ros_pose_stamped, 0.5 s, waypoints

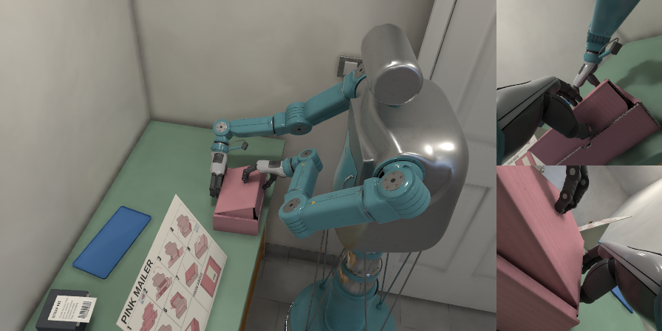R 523 -164 863, 5 33 -94, 14 93 34, 45, tips 15 17 124, 21 77 125, 4 77 125. L 386 -147 931, 40 -4 -91, -91 10 -40, 55, tips 15 -13 125, 21 -83 125, 4 -83 125. Base. Camera 380 1004 2085, 2 -73 -68, -100 -4 1
right_pose: {position: {x: 0.5227, y: -0.1643, z: 0.8631}, orientation: {x: 0.074, y: 0.982, z: 0.171, w: 0.011}}
right_gripper: {position: 0.0446}
right_thumb: {thumb_x: 0.0149, thumb_y: 0.0172, thumb_z: 0.1244}
right_index: {index_x: 0.0213, index_y: 0.0768, index_z: 0.1252}
right_middle: {middle_x: 0.0043, middle_y: 0.0768, middle_z: 0.1253}
left_pose: {position: {x: 0.3856, y: -0.1468, z: 0.9309}, orientation: {x: -0.652, y: 0.730, z: -0.153, w: 0.139}}
left_gripper: {position: 0.0549}
left_thumb: {thumb_x: 0.0147, thumb_y: -0.0131, thumb_z: 0.1251}
left_index: {index_x: 0.0209, index_y: -0.0825, index_z: 0.1252}
left_middle: {middle_x: 0.0039, middle_y: -0.0834, middle_z: 0.1255}
base: {forward: 0.0000, left: 0.0000, turn_left: 0.000}

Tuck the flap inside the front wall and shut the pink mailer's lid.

right_pose: {position: {x: 0.5232, y: -0.1645, z: 0.8634}, orientation: {x: 0.078, y: 0.982, z: 0.171, w: 0.013}}
right_gripper: {position: 0.0448}
right_thumb: {thumb_x: 0.0149, thumb_y: 0.0163, thumb_z: 0.1244}
right_index: {index_x: 0.0214, index_y: 0.0772, index_z: 0.1251}
right_middle: {middle_x: 0.0044, middle_y: 0.0770, middle_z: 0.1249}
left_pose: {position: {x: 0.3735, y: -0.1469, z: 0.9233}, orientation: {x: -0.667, y: 0.744, z: -0.019, w: 0.016}}
left_gripper: {position: 0.0420}
left_thumb: {thumb_x: 0.0157, thumb_y: -0.0221, thumb_z: 0.1242}
left_index: {index_x: 0.0209, index_y: -0.0761, index_z: 0.1252}
left_middle: {middle_x: 0.0040, middle_y: -0.0791, middle_z: 0.1253}
base: {forward: -0.0002, left: -0.0001, turn_left: 0.000}
